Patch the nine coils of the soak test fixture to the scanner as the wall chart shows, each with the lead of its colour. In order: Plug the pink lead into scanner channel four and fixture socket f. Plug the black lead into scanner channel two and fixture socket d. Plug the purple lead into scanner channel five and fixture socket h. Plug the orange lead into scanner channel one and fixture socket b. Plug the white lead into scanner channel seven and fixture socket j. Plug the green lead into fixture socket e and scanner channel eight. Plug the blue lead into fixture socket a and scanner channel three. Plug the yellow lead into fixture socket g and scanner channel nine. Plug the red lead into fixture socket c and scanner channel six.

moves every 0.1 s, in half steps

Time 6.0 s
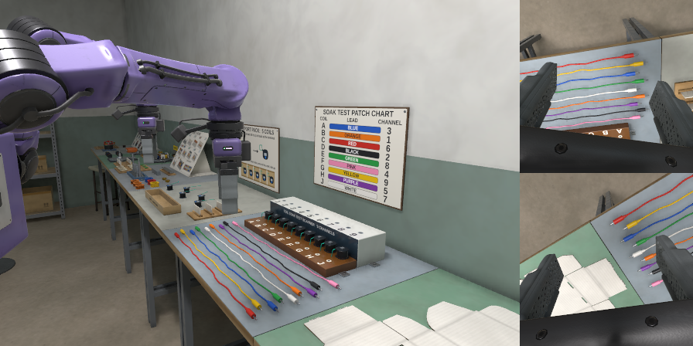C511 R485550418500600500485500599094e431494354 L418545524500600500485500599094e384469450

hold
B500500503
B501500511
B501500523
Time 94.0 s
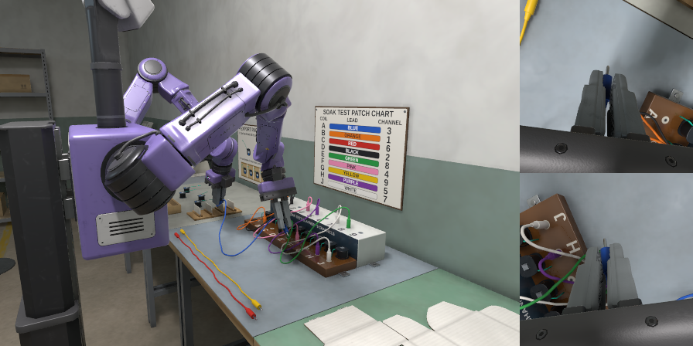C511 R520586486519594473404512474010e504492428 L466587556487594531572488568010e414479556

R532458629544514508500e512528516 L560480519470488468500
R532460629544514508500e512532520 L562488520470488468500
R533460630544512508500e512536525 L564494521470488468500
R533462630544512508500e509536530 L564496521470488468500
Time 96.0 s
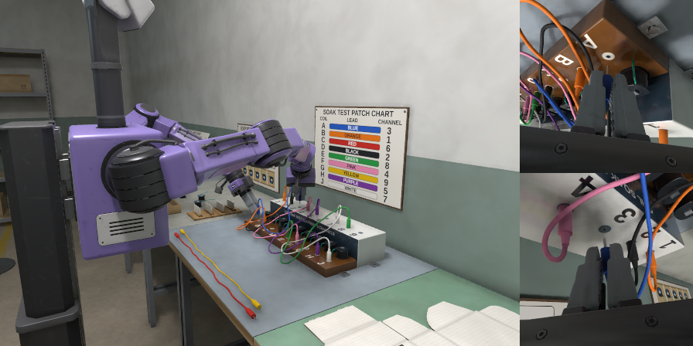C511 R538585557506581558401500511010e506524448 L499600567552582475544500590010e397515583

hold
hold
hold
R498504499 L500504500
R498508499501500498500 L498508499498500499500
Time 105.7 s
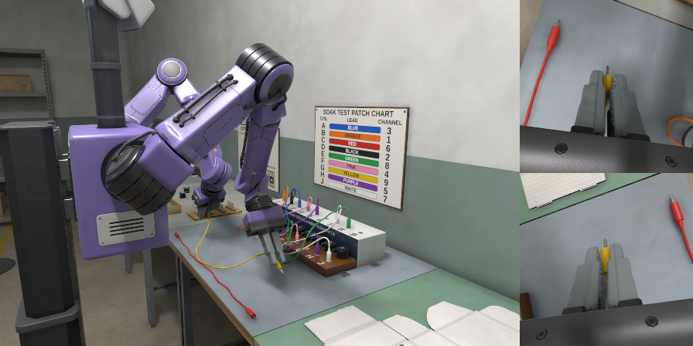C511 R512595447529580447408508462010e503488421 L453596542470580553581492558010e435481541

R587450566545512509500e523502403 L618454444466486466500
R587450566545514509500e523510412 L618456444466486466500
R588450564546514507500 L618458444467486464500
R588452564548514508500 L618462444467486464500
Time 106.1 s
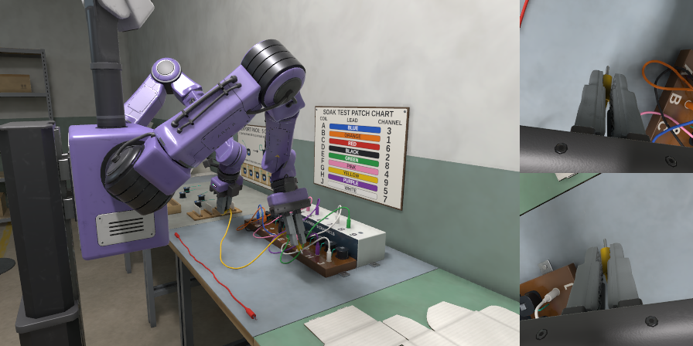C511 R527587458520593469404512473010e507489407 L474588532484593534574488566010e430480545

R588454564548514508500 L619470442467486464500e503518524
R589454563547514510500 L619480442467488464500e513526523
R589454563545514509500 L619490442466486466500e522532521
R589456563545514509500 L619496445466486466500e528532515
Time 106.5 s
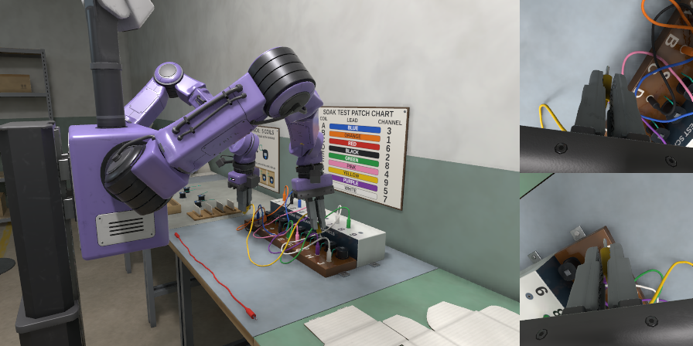C511 R541580468514599491402512483010e510493399 L492585523500599517567488574010e431483549

R586456563546514507500 L618500444466486466500e532534513
R586458563548514508500 L619500442467486464500e534536509
R586460563548514508500 L617502441467486464500e536538506
R587468562548514508500 L617506441467486464500e538540502
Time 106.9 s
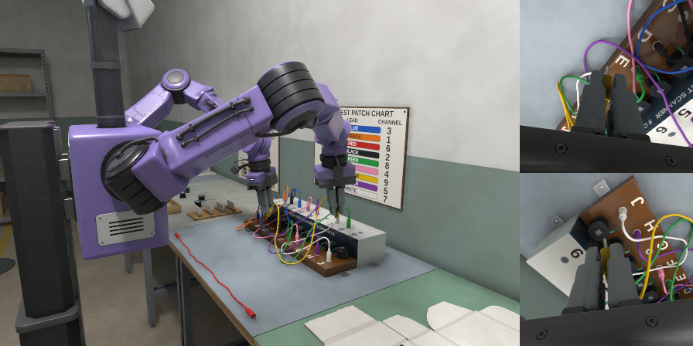C511 R554573478510598515401511494010e513499396 L510585514517598500558490580010e437488550

R587480562547514510500 L616510443467486464500e542542498
R587496562547514510500 L615518445467486464500e544546495
R585512561547514510500 L610524446467486464500e546546491
R574528552546514507500 L597534453469486465500e540544490
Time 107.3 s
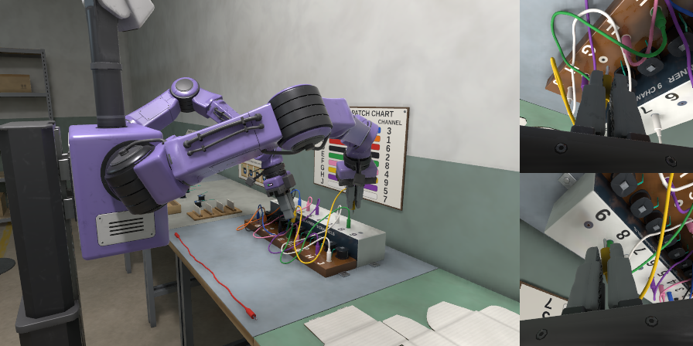C511 R568572487506592538400506503010e517507397 L528587505536592486550494586010e443495549

R557542541544514508500 L573544463471488466500e534536489
R538554526538512505500 L546556475472490471500e527528488
R520562513529510505500 L521562487479492477500e524518481
R507560504520506504500 L506562494e521510478
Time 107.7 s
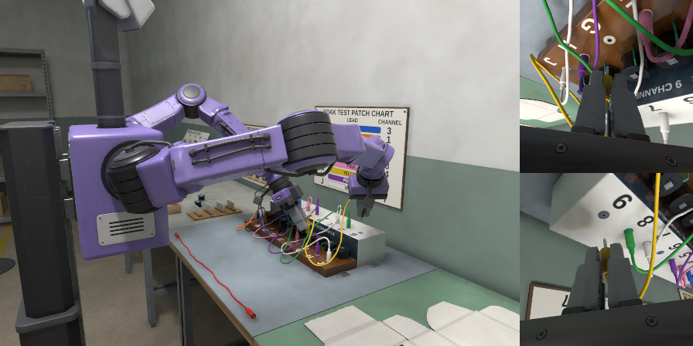C511 R574580491507583555401501510010e520517396 L536595501550583476545499589010e448500548

R501550503 L498552499493498492500
R497534501 L498536499
R497520501
hold
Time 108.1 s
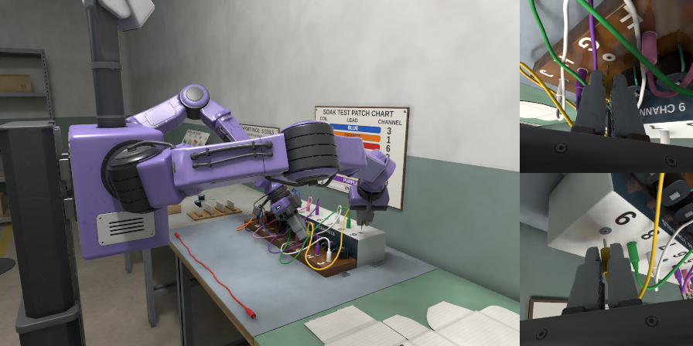C511 R574586491506581558401500511010e521521394 L536601501552581474544500590010e450501544

hold
hold
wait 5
R499506502 L497504501
R498510504 L497508501
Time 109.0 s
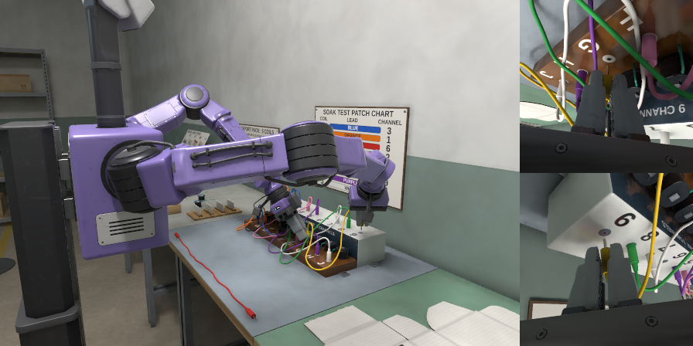C511 R574586491506581558401500511010e521521395 L535601501552581475544500590010e451501544

R498512504 L497512501499500502500
R498512504 L499512502
R499514502 L499516502
R500520500 L499520502
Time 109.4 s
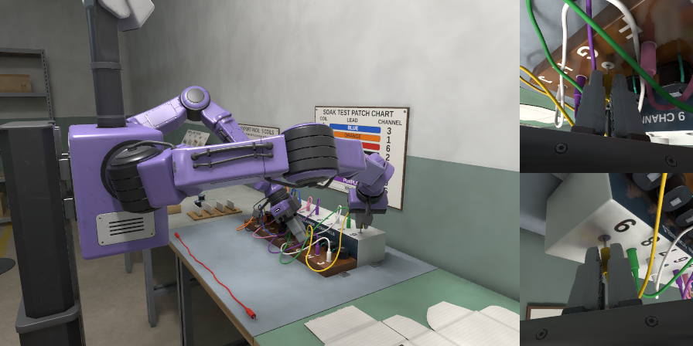C511 R574588491506581558401500511010e521522395 L535603501551582474544500590010e451502544

R500526500 L500526500
R500534500 L500532500
R500542500498500499500 L500542500500500500500
R500550500 L500546500
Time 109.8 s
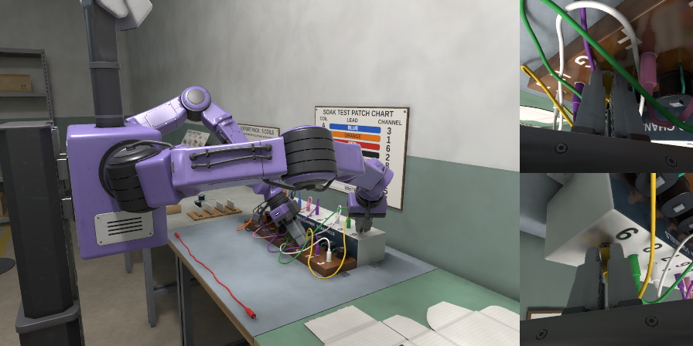C511 R574590491508580559401501512010e521523395 L535606501553580474544500590010e453502542

R500546500 L500544500
R500542500 L500536500
R500524500 L500522500
R500510500 L500510500
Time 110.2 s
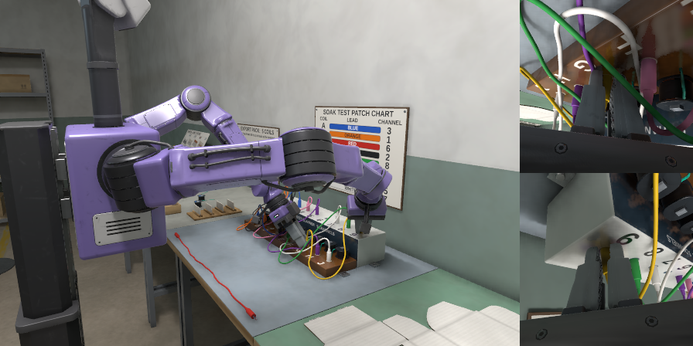C511 R574592491509580560401502512010e522524395 L535607501554580473544500590010e454502539

R500504500 L500504500
R500500500 L500498500
R500498500
hold
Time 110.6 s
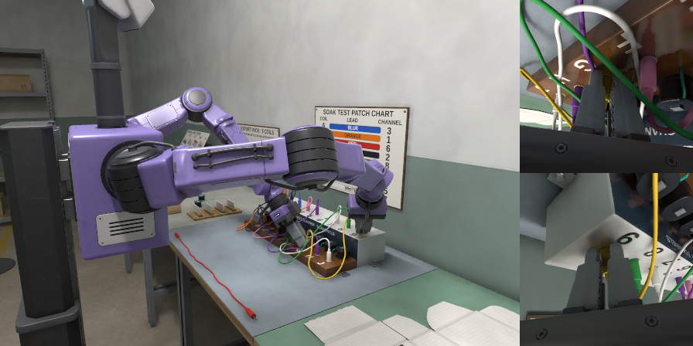C511 R574592491507581558401501511010e521523395 L535606501552581474544500590010e453503542

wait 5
R501496498
hold
hold
hold
R501496498500500500514 L498498499500500500514
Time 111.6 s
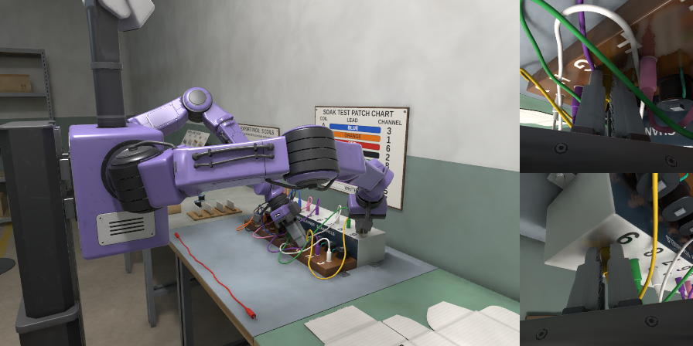C511 R574592491506582557401500511010e521523396 L535606501552582474544500590010e453503542

hold
hold
hold
R498494499 L499494502
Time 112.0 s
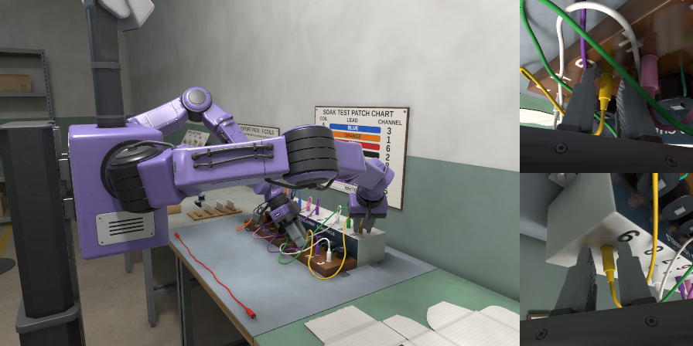C511 R574591491506582557401500511024e521523396 L535606501552582474544500590024e453503542

R497482496 L496482503
R495462488496500498500e495484484 L487460507504500502500
R489438478492498498500 L475438512506502506500
R474430465482494495500 L455426519513506514500
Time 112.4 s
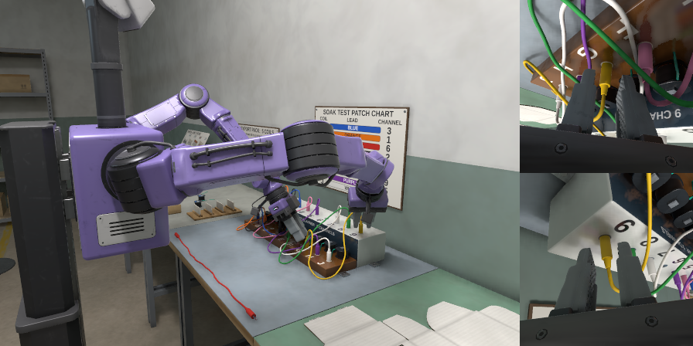C511 R573585489507583556401501511024e521521394 L533600502550583475545499590024e450500544

R455434453472492494500 L433428527520510522500
R434450441461488492500 L410440535526512528500e440462542
R419466431455486491500 L394454540530514532500
R412482424452486492500 L385466544533514536500
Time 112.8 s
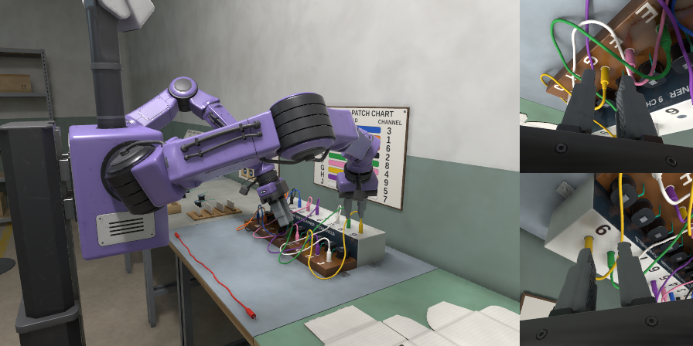C511 R564577481508591540400507504024e517510389 L520591508537591484550494586024e441494551

R408498422450486491500e472442480 L378476547534516537500
R408514422450486491500 L377486549533514539500
R409528425450484491500 L375496550535516540500
R411538426450484491500 L375504550535514540500e469466490
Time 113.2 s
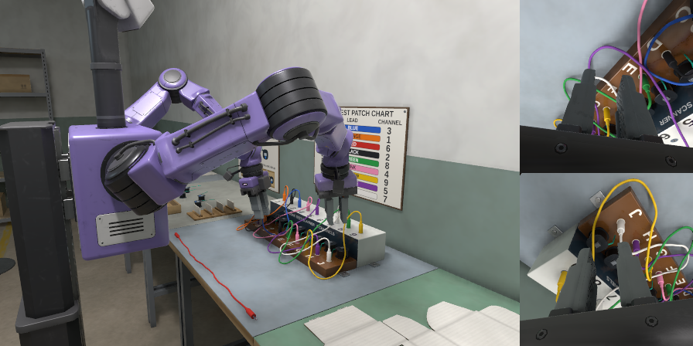C511 R550579469511598516401512494024e513502386 L502588515518598499558490580024e433487552

R411544426448484492500 L375508550536514538500e474468486
R412546424448486490508 L375508550534514537508
R409546425448486490500e486462533 L374508551534514537500
R409546425450486491500e487464541 L374510551534514537500
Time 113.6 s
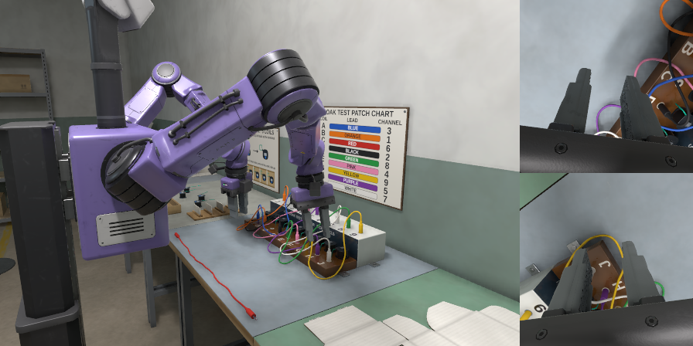C511 R536586458516598491402514483032e510495389 L483590523500599516567488574032e429482550

R409544425450486491500e486466550 L374512551536514538500
R409540425450486491500e484466562 L375516550536514538500
R408534422450486491500e480466569 L376520551535514540500
R408528422450486491500e479468580 L375522550535514540500
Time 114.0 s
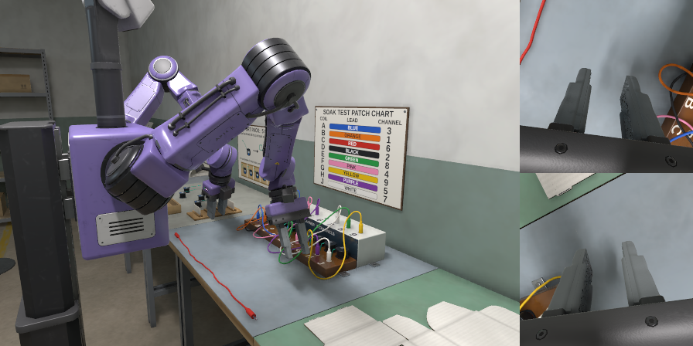C511 R524591448521593470404513473032e508490397 L466591529486593533573488567032e428478545

R406526421450486491500e477472588 L376524551534514537500
R408526422450486491500e476480601 L377524549534516537500
R406526421450486491500e475490612 L377524549534516537500
R411526426450486491500e474504623 L381526546534514537500
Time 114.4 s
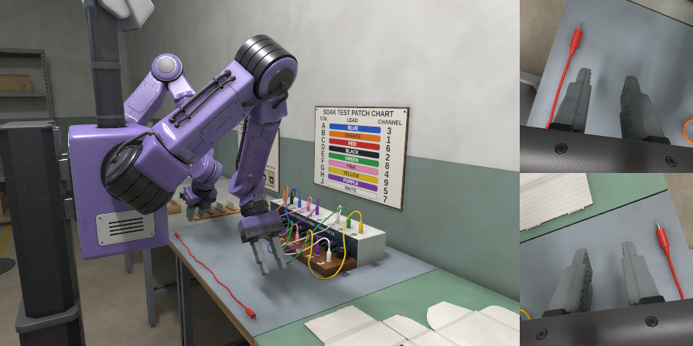C511 R508596435530579446408509462032e504486412 L445596538470580553581492558032e433478539

R415528430450486491500e473520631 L389528544534514537500
R432534442454486493500 L407532536531514535500
R450540459460488494500 L433538527528512532500
R469540474469490494500 L459540516521510523500
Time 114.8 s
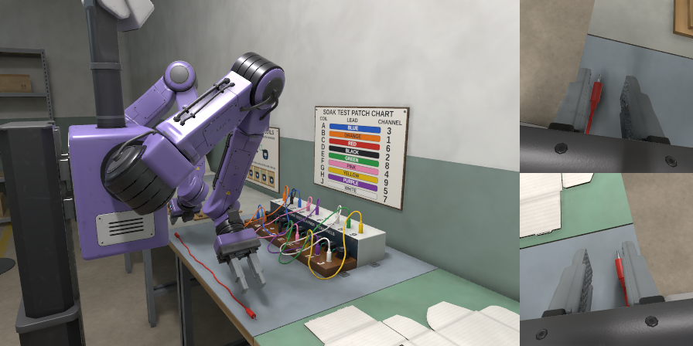C511 R497601426537563432411503454032e501491432 L431601544461563567586498551032e444484529

R484536487480494496500 L480536507515506515500
R494526494 L493526501509504509500
hold
hold
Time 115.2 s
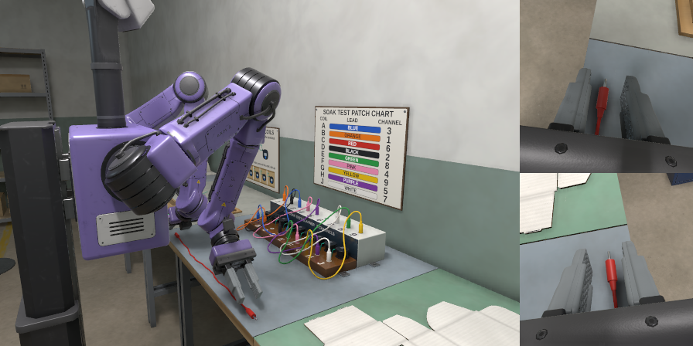C511 R496605425540557428412501452032e499497441 L429605544460557571587501549032e452491524

L500502500
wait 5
R500502500
hold
hold
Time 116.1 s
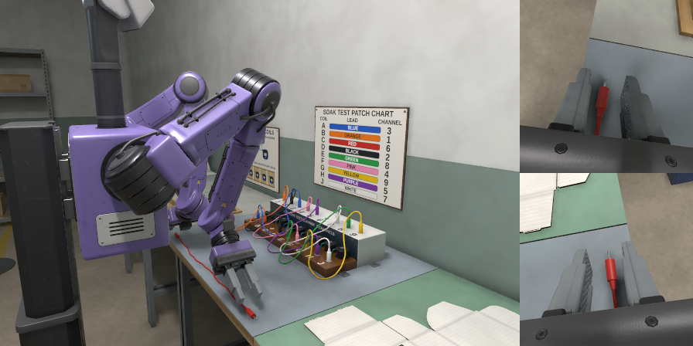C511 R496605425540557428412501452032e499497441 L429605544460557571587501549032e452492524

hold
hold
R500514500499500502487 L500514500501502498487e510514503
R500526500497498501500 L502528501499504497500e518530510
R500536500 L502538501e524542518
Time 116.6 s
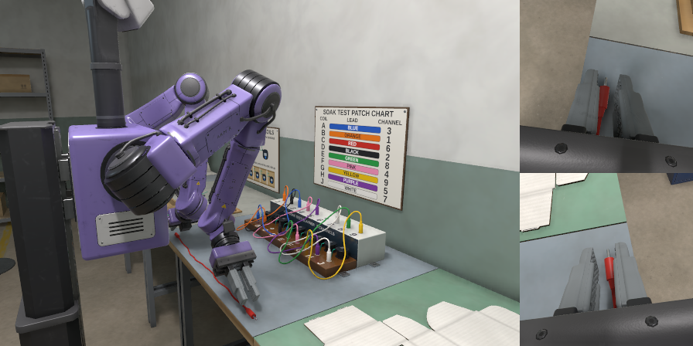C511 R496607425539557428412500452019e500499442 L429607544460557572588500548019e453493524

R500536500 L502538501e522544521
R500530500 L500530500500502500500e518536517
R500522500 L500522500
hold
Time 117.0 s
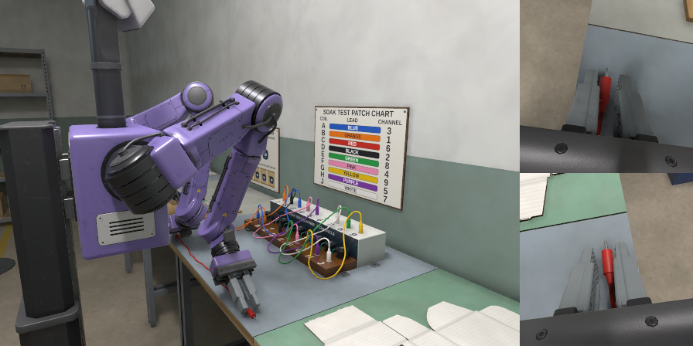C511 R496612425540557428413500451019e500503445 L429612545462558572588500547019e456499527

R500506500
hold
hold
R500500500500500500481 L500500500500500500481
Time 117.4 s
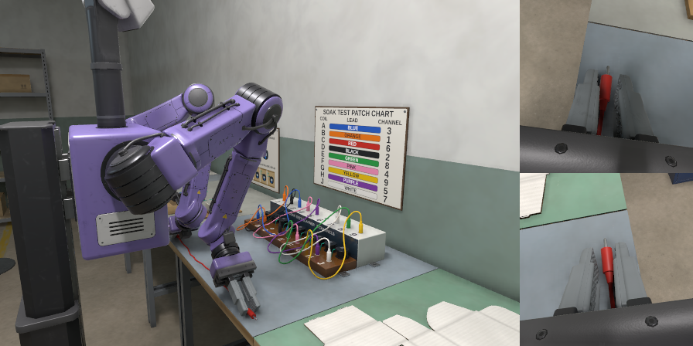C511 R496613425540557428413500451019e500504446 L429613545462558572588500547019e457500527

hold
hold
hold
R500498500
R499490502502500501500 L502490496
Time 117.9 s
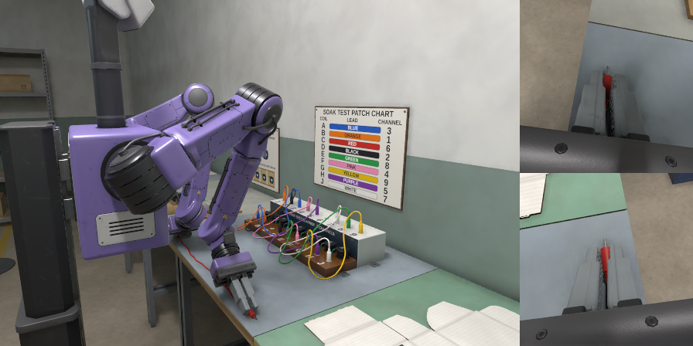C511 R496613425540557428413500451010e500504446 L429613545462558572588500547010e457500527

R497478505 L503480495498500499500
R499460515508502502500 L510460490494498494500
R504444530514504503500e503440445 L520444488488494489500
R519436554527508506500 L540436490481492480500
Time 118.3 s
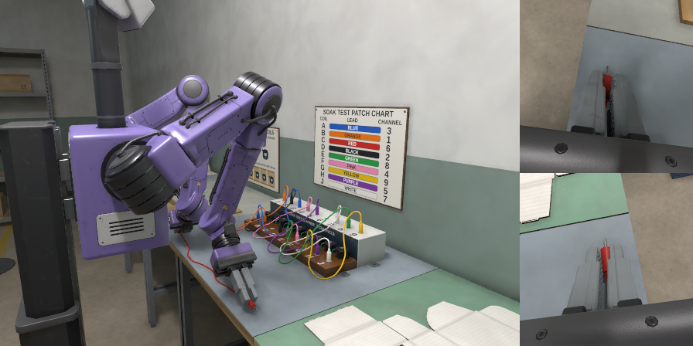C511 R496607428539561430412501452010e500499442 L431607543463561570588499548010e453494528

R535436574535512508500 L557436492476488473500
R551440594541514509500 L573442497472486468500e391426577
R560446606544514508500 L584448501470486468500e391444582
R566448612545514509500 L590452502468486467500e394462581
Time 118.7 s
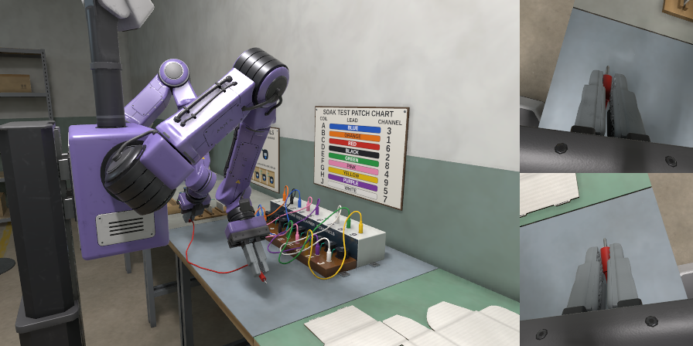C511 R503598442531576442409506460010e502489427 L442598542469576557583493555010e437481539

R569450615545514509500 L594454504468486467500e400476575
R572450615547514510500 L592454503468486467500e407488570
R573450613547514510500 L592454503469486465500e414498565
R571452612548514508500 L591456504469486465500
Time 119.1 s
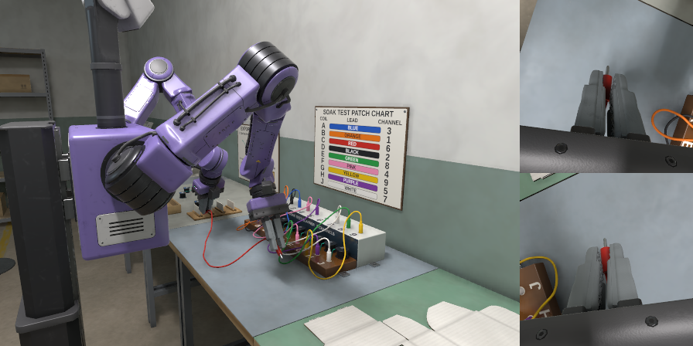C511 R513591457524588458406510468010e505488416 L455591543479588542578489562010e422479550

R571452612548514508500 L591458504469486465500
R570454614548514508500e523524474 L593466505466486466500
R570454614547514510500e526530482 L594474504466486466500
R571456612545514509500e526534489 L594484504466486466500
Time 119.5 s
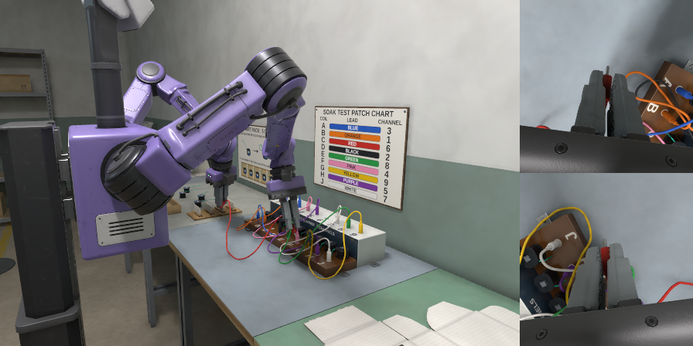C511 R525582477516597483403512479010e508492411 L471585543495597523570487571010e413481559

R571458612545514509500 L596492505469486465500
R569458611548514508500 L596496505469486465500
R569458611548514508500 L596498505467486464500e491548545
R569460611548514508500 L594498504467486464500e494552545
